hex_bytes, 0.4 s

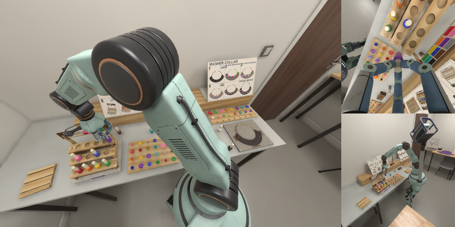R -333 499 296, 1 100 1, -25 -1 97, 12, tips 0 -14 145, 12 7 145, -12 7 145. Base. Head -43 49. Camera 1557, 0 75 66, 100 0 0

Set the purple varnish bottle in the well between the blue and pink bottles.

D1F790802800800800FFF800800800800800800800800800800800800800800
